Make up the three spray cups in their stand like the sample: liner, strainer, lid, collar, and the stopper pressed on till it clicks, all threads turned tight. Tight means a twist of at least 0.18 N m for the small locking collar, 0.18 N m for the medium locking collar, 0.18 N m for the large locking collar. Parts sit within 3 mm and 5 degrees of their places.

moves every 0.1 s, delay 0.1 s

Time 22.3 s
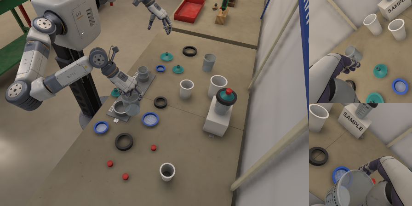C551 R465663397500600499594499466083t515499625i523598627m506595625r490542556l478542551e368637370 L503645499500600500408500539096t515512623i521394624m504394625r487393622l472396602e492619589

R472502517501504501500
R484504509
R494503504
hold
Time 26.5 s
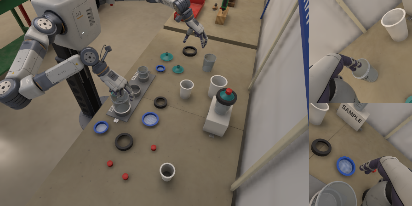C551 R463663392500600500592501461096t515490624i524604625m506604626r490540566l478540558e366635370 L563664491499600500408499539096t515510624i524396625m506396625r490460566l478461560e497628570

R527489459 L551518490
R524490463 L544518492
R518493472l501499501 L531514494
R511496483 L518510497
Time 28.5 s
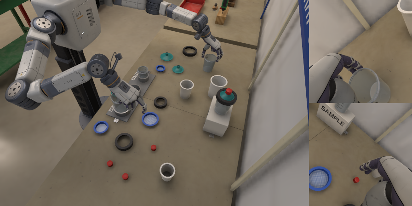C551 R474659375500600500592500461096t515490624i524604625m506604626r490540566l479539560e374637370 L582684488500600500408500539082t515501625i524404626m506404625r490460566l479461559e497633551

Lt500497500i500505500m500505500
L501500499t500496500i500505500
Lt500496500i500505500m500505500
Lt500496500i500505500m500505500
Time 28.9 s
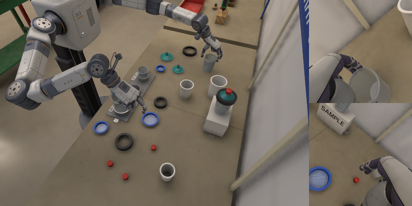C551 R474659375500600500592500461096t515490624i524604625m506604626r490540566l479539560e374637370 L583684488500600500408500539077t515500625i524408625m506408625r490460566l479461560e496633550

Li500505500m500505500
Lt500496500i500505500m500505500
Li500505500m500505500
Lt500499500i500501500m500501500
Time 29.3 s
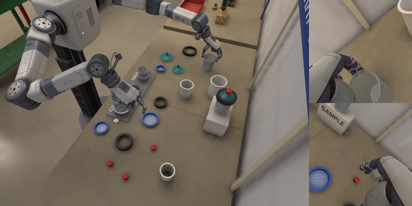C551 R474659375500600500592500461096t515490624i524604625m506604626r490540566l479539560e374637370 L583684488500600500408500539069t515497625i524413625m506414625r490460566l479461560e496633550

Lt500493500i500503500m500503499r500500499l500500499
Lt500486500i500505500m500505499r500500497l500500497
L500498500t500485500i500506500m500506499l501500497
L499494500t500484500i499509500m500508499r500500497
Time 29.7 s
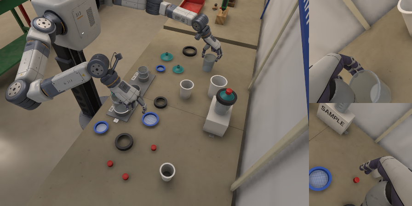C551 R474659375500600500592500461096t515490624i524604625m506604626r490540566l479539560e374637370 L583684488500600500408500539067t515495624i524414625m506414625r490460563l479461557e497633550

L496488500t501485500r500500497l501499498
L488483496500501500500l501500498
L477480490500502500500r500500497l500500498
L464483484500503500500l500500498
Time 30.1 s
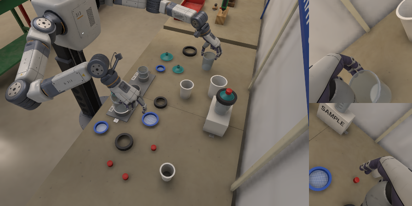C551 R474659375500600500592500461096t515490624i524604625m506604626r490540566l479539560e374637370 L578678486500600500408500540066t515496625i524414625m506414625r490460560l479461555e497632554

L453488479500504500500r500500497l500500498
L447493476500505500500
L445495475500505501500r500499498l500499498e500499511
L443496475500505501500
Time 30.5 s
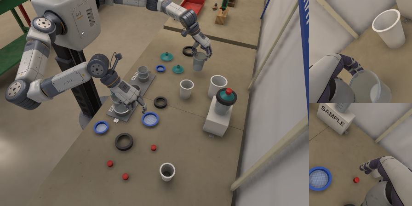C551 R474659375500600500592500461096t515490624i524604625m506604626r490540566l479539560e374637370 L556674476500600500411500546066t515496625i524414625m506414625r491459557l479460552e497632561

L444495475500505501500
L444495474500505501500r499499499l500499499
L444495474500505501500
L444496474500505501500
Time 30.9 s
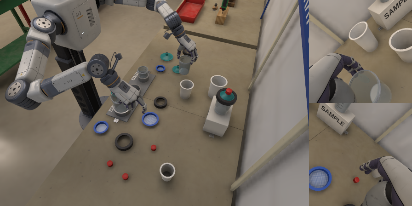C551 R474659375500600500592500461096t515490624i524604625m506604626r490540566l479539560e374637370 L536672466500600500414500551066t515496625i524414625m506414625r490458556l478459551e497633560

L445496475500505500500r500498499e500500485
L445495475500505500500e500498481
L444495475500505500500e500496479
L443495475500505501500e499498475
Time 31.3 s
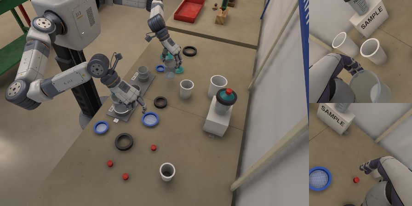C551 R474659375500600500592500461096t515490624i524604625m506604626r490540566l479539560e374637370 L514670456501600500418501557066t515496625i524414625m506414625r490457556l478459551e497633554

L444495475501505501500
L445496474501505501500
L445496474500505500500
L444496475500505500500
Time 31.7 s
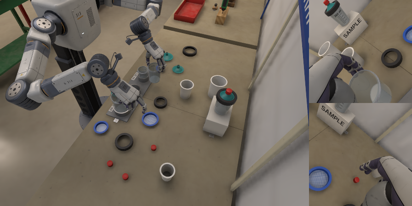C551 R474659375500600500592500461096t515490624i524604625m506604626r490540566l479539560e374637370 L492669446500600500422500562066t515496625i524414625m506414625r490457556l478459551e495633541

L445496476500505500500
L450498478500505500500
L458501481500504501500e489499470
L472503487500503501500e492499480
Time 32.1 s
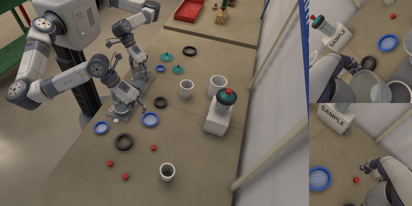C551 R474659375500600500592500461096t515490624i524604625m506604626r490540566l479539560e374637370 L472668437500600500426500567066t515496625i524414625m506414625r490457556l478459551e491633527

L484504493
L494503498
L498501499
hold
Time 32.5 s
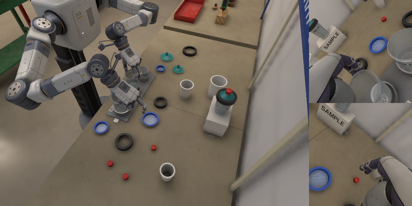C551 R474659375500600500592500461096t515490624i524604625m506604626r490540566l479539560e374637370 L468669435500600500427500568066t515496625i524414625m506414625r490457556l478459551e490633524

hold
L500500500
L501503500
L501507500499500500500
L501515500
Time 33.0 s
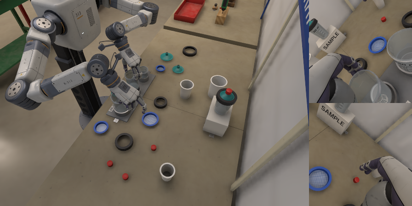C551 R474659375500600500592500461096t515490624i524604625m506604626r490540566l479539560e374636370 L468670434500600500427500568066t515496625i524414625m506414625r490457556l478459551e490634525

L501524500
L500526500
L500521500
L500513500
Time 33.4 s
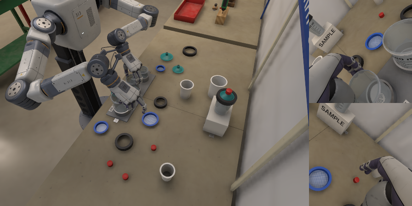C551 R474659375500600500592500461096t515490624i524604625m506604626r490540566l479539560e374636370 L468680434500600499427500568066t515496625i524414625m506414625r490457556l478459551e489639526

L500508500
L500505500
L500503500
L500502500
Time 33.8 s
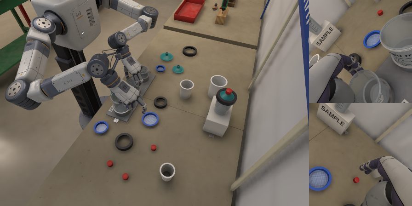C551 R474659375500600500592500461096t515490624i524604625m506604626r490540566l479539560e374636370 L468682434500600499427500568066t515496625i524414625m506414625r490457556l478459551e489641526

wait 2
L500502500t500492500i500504500m500504500
Lt500501500i500500501m500500501
Lt500502500i500498500m500498500
Lt500504500i500496500m500496500
L500500500t500510500i500488499m500487499r500501502l500501501
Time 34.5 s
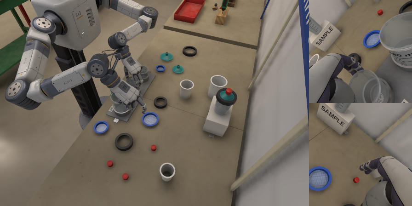C551 R474659375500600500592500461096t515490624i524604625m506604626r490540566l479539560e374637370 L468682434499600499427500568070t515498624i524413626m506413625r490457556l478459551e489641526

L500498500t500511500i500487500m500486500r500504504l500502505
L500492500t500506500r500501505e502491499
L501485500501500499500r500501503e502488497
L507477500r500499504l501500502e504484500
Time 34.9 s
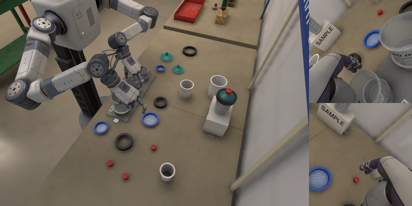C551 R474659375500600500592500461096t515490624i524604625m506604626r490540566l479539560e374637370 L469680434500600499427500568095t515508624i524399626m506399625r490459560l478461555e490638526

L516474499501501500500
L532478498500502500500r500499503l501500502
L544485497500503500500r500500502l500500502
L554493497500504500500
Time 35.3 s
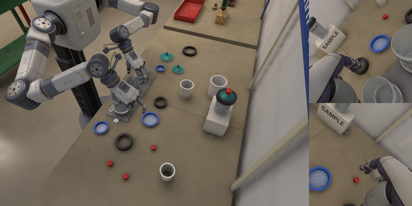C551 R474659375500600500592500461096t515490624i524604625m506604626r490540566l479539560e374636370 L477672434500600500428500569094t515508624i524399626m506398625r490458564l479461557e492633529

L559497496500504500500r500501501l500500502
L560500496500504500500r500501501e505496514
L560499496499504500500e504494510
L560499497499504500500
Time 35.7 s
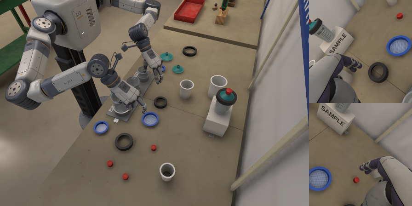C551 R474659375500600500592500461096t515490624i524604625m506604626r490540566l479539560e374637370 L503670433500600501433499574094t515508624i524399626m506398625r490460565l479461560e494631534

L560499497499504500500r500500501
L560500497500504500500
L558500496500504499500
L554502496500504499500
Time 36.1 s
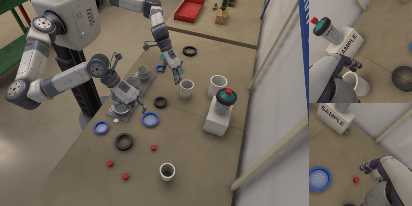C551 R474659375500600500592500461096t515490624i524604625m506604626r490540566l479539560e374637370 L524670432499600500437499577094t515508624i524399626m506398625r490460566l479461560e493630531

L546504497499503499500
L532505498
L518505498500501499500
L507503499
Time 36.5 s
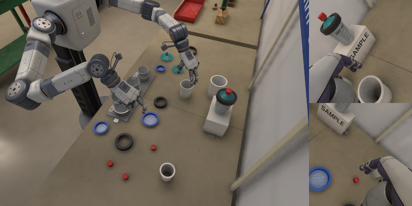C551 R474659375500600500592500461096t515490624i524604625m506604626r490540566l479539560e374637370 L540671431500600500439500580094t515508624i524399626m506398625r490460566l479461560e491630525

hold
L500500500
hold
hold
L500509500t500495500i500504500m500505500
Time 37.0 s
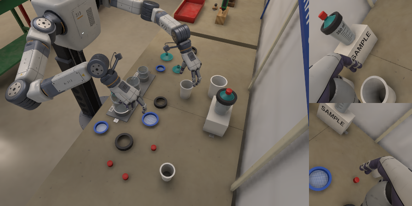C551 R474659375500600500592500461096t515490624i524604625m506604626r490540566l479539560e374637370 L541672431500600500440500580094t515508624i524399626m506398625r490460566l479461560e491630524

L500517500
L500523500i500503500
L500522500t500497500r500500499e499508499
L500518500t499500500i500499500r499500500e499506500
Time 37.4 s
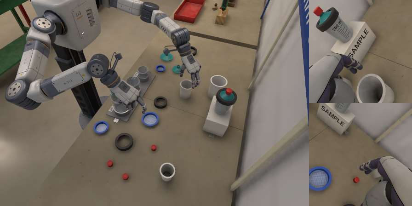C551 R474659375500600500592500461096t515490624i524604625m506604626r490540566l479539560e374637370 L541678431500600500440500580085t515503624i524403626m506403625r490460566l479461560e490634524

L500513500t500501500i500501500e499504500
Lt500501500
L500502500
Lr501500500
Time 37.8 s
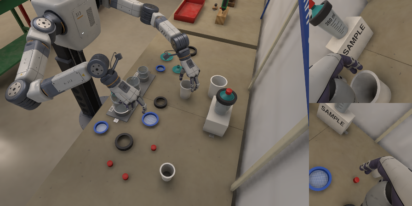C551 R474659375500600500592500461096t515490624i524604625m506604626r490540566l479539560e374636370 L541683431500600500440500580084t515503625i524404626m506403625r490460566l478461560e490635524

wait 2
Lt500496500i500503500m500505500
hold
L500500501t500496500i500503500m500505500
Lt500496500i500503500m500505500
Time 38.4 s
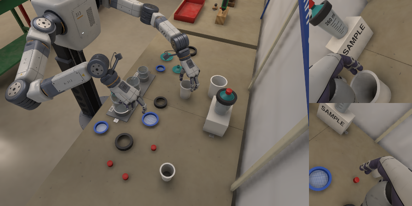C551 R474659375500600500592500461096t515490624i524604625m506604626r490540566l479539560e374636370 L541683431500600500440500580077t515499625i524407626m506408625r490460566l479461560e490635524

Lt500496500m500505500
Lt500496500i500503500m500505500
Lt500496500i500503500m500505500
Lt500501500m501500500
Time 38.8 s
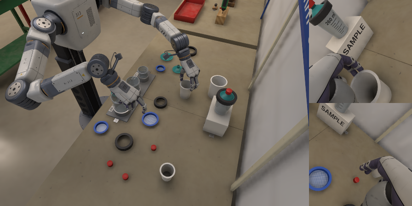C551 R474659375500600500592500461096t515490624i524604625m506604626r490540566l479539560e374636370 L541683431500600500440500580069t515496625i524411626m506413626r490460566l479461560e490635525

Li500503500
Lm500499500
Li500503500
Lt500496500i500499500m500502500r500500499l500500499
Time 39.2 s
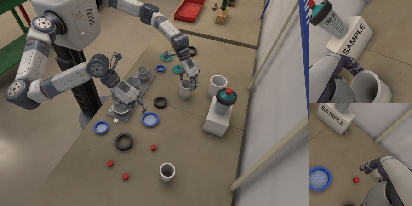C551 R474659375500600500592500461096t515490624i524604625m506604626r490540566l479539560e374636370 L541683431500600500440500580070t515497624i524413626m506412626r490460566l479461560e490635524

Lt500494501i500499500m500503500r500500497l500500497
Li500501500
L499496500t500496500r500500497l501500497
L499491499i500503500r500500497l501499498
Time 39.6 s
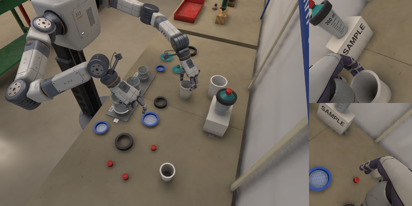C551 R474659375500600500592500461096t515490624i524604625m506604626r490540566l479539560e374636370 L541683431500600500440500580068t515495625i524412626m506413626r491460563l479461557e490635525

L493483500500501500500l500499498
L483476500m500503499r499499498
L470472502500502500500t500496500i500503500l500500499
L458472503500503500500
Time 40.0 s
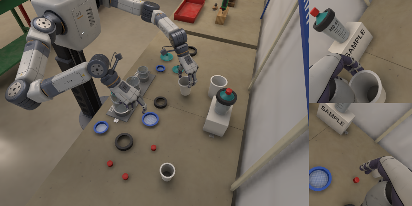C551 R474659375500600500592500461096t515490624i524604625m506604626r490540566l479539560e374636370 L533673431501600500441500581065t515494625i524413626m506415625r490459560l478460555e492632528

L448474504500504501500
L444477504500504501500e507490516
Re498497499 L443478503500504501500
L443479503501504501500t501495500i499504500m500502500
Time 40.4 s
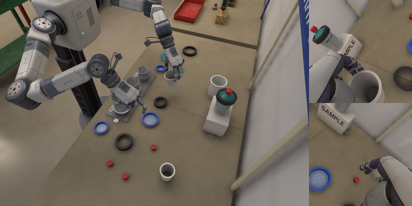C551 R474659375500600500592500461096t515490624i524604625m506604626r490540566l479539560e374636370 L514665432500600500445501584065t515494625i524413626m506415625r490459560l478460554e495628535

L442478503501504501500
L442479504500504500500
L442480504500504500500
L442482503500504501500
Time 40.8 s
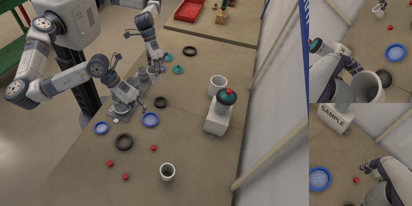C551 R474659375500600500592500461096t515490624i524604625m506604626r490540566l479539560e374636370 L488655434501600499450501587064t515494625i523413625m506416625r490459560l478460554e495625535

L444487503501504501500
L450493502501504501500
L461498502
L476502501500502500500e498498494
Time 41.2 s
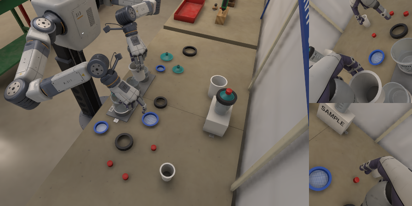C551 R474659375500600500592500461096t515490624i524604625m506604626r490540566l479539560e374636370 L471652434500600500454500589063t515493624i523414625m506416625r490459560l478460554e494624530

L489503501
L496502501
hold
hold
